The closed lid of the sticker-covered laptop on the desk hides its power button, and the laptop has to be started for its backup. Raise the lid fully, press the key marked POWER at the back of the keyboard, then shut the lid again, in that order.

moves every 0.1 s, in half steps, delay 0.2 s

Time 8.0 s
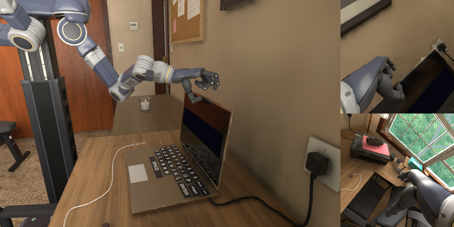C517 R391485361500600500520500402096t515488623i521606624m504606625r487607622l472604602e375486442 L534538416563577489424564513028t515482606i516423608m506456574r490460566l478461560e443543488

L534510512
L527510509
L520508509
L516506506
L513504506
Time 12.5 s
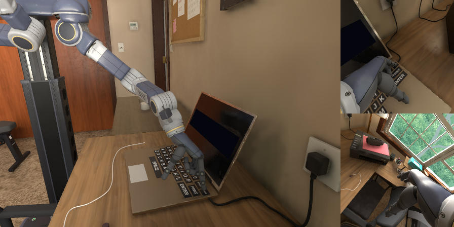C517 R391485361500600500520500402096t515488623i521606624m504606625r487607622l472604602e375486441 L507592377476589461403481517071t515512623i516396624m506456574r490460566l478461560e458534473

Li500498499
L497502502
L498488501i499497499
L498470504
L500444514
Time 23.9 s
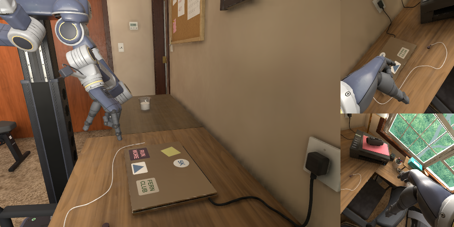C517 R391485361500600500520500402096t515488623i521606624m504606625r487607622l472604602e375486442 L444562401477597491405479522072t515512623i515395624m506456574r490460566l478461560e440547478

hold
hold
hold
hold
hold
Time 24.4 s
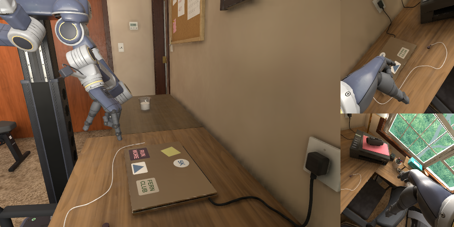C517 R391485361500600500520500402096t515488623i521606624m504606625r487607622l472604602e375486442 L444562401477597491405479522072t515512623i515395624m506456574r490460566l478461560e440547478

done
